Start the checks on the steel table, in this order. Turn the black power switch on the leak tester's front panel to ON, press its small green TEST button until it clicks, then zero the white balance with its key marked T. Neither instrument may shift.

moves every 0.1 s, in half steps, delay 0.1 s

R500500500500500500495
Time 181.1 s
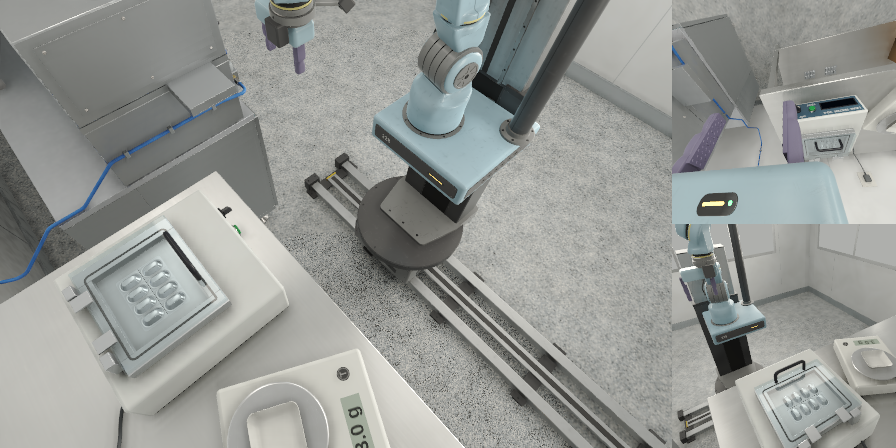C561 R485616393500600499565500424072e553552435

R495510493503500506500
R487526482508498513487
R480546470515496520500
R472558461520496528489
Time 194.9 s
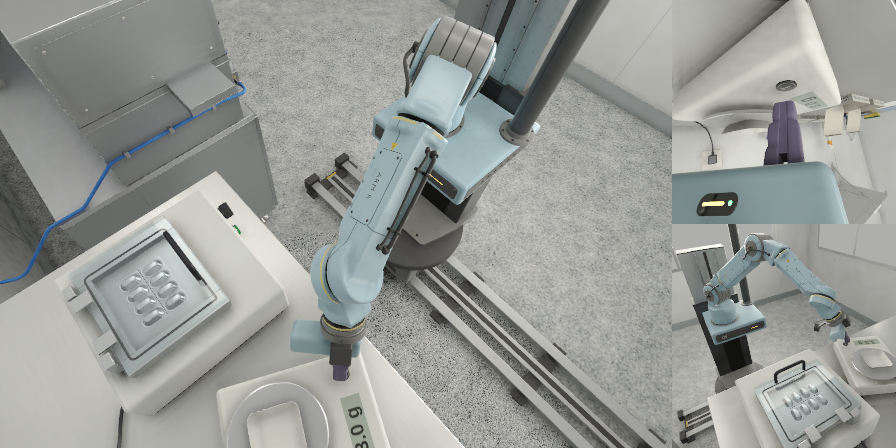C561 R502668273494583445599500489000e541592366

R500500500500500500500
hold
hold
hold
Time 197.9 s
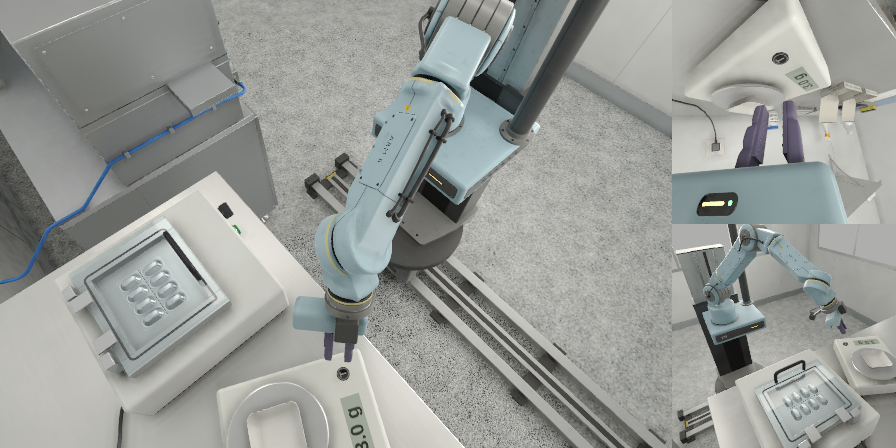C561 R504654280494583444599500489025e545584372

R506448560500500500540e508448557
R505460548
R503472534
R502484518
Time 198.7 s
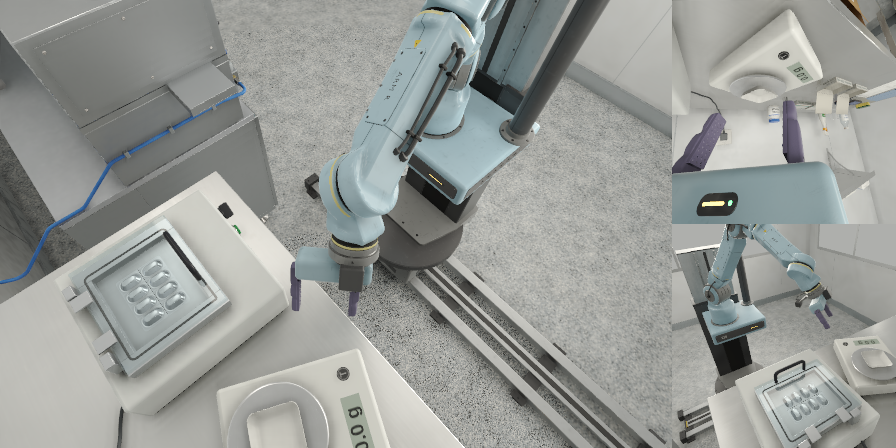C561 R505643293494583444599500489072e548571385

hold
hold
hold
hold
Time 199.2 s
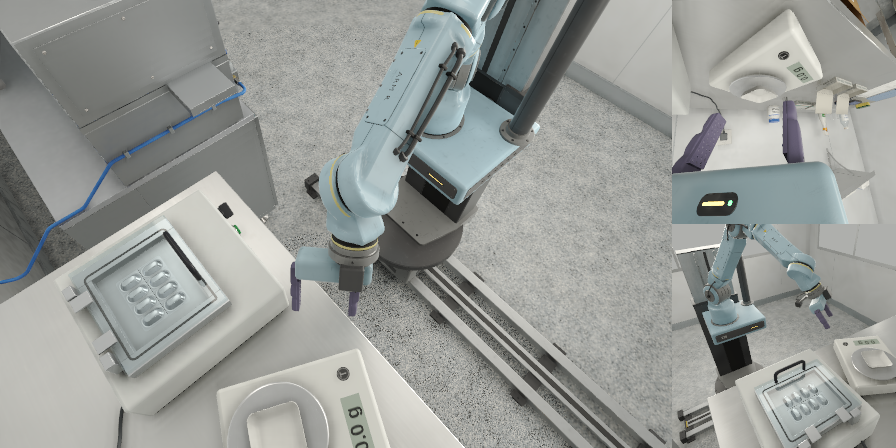C561 R505643292494583444599500489072e548571385

done
